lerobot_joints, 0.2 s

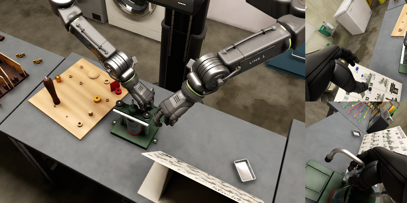R joints 80 20 -108 94 88 -33 -11, 447 70 166, -2 2 -100, 12 99 1, 10, tips 12 25 104, 24 44 104, 4 52 105, -9 36 47, -18 35 43. L joints 114 54 -123 101 99 -37 3, 558 205 321, 0 0 -100, -76 65 0, 50, tips 12 -8 104, 20 -70 106, 5 -71 105, -8 -34 56, -18 -33 50. Torso joints 806. Base. Camera 964 340 985, -53 -25 -81, -45 89 2
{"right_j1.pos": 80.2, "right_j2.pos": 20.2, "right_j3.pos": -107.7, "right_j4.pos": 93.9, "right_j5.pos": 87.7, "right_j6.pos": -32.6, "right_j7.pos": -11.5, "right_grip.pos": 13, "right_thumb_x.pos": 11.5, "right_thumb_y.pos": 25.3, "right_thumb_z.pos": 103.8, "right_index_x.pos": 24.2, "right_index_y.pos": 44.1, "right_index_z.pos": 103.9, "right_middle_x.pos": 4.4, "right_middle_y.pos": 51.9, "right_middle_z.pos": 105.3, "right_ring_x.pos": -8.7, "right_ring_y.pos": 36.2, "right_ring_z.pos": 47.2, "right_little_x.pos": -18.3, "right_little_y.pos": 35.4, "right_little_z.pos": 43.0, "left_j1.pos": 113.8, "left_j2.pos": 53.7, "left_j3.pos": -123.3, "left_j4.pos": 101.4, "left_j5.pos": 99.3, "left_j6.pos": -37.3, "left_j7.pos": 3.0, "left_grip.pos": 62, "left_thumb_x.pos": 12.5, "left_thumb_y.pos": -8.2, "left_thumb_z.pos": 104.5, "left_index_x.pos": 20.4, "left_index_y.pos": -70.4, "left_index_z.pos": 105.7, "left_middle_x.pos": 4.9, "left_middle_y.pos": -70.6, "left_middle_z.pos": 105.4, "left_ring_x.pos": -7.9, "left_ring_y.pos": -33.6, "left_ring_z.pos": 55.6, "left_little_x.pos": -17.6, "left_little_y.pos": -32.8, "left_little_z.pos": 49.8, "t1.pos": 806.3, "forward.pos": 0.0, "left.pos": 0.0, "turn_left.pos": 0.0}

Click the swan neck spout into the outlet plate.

{"right_j1.pos": 79.0, "right_j2.pos": 19.9, "right_j3.pos": -107.8, "right_j4.pos": 92.5, "right_j5.pos": 88.0, "right_j6.pos": -32.2, "right_j7.pos": -12.9, "right_grip.pos": 0, "right_thumb_x.pos": 17.8, "right_thumb_y.pos": 51.9, "right_thumb_z.pos": 92.0, "right_index_x.pos": 17.1, "right_index_y.pos": 31.7, "right_index_z.pos": 97.5, "right_middle_x.pos": 4.2, "right_middle_y.pos": 38.3, "right_middle_z.pos": 98.8, "right_ring_x.pos": -9.0, "right_ring_y.pos": 35.6, "right_ring_z.pos": 46.8, "right_little_x.pos": -18.0, "right_little_y.pos": 35.4, "right_little_z.pos": 43.1, "left_j1.pos": 113.6, "left_j2.pos": 53.5, "left_j3.pos": -123.1, "left_j4.pos": 100.9, "left_j5.pos": 99.7, "left_j6.pos": -37.3, "left_j7.pos": 2.6, "left_grip.pos": 62, "left_thumb_x.pos": 12.6, "left_thumb_y.pos": -8.1, "left_thumb_z.pos": 104.4, "left_index_x.pos": 20.3, "left_index_y.pos": -69.8, "left_index_z.pos": 105.7, "left_middle_x.pos": 4.9, "left_middle_y.pos": -70.8, "left_middle_z.pos": 105.5, "left_ring_x.pos": -8.0, "left_ring_y.pos": -33.6, "left_ring_z.pos": 55.7, "left_little_x.pos": -17.4, "left_little_y.pos": -32.4, "left_little_z.pos": 49.5, "t1.pos": 805.9, "forward.pos": 0.0, "left.pos": 0.0, "turn_left.pos": 0.0}
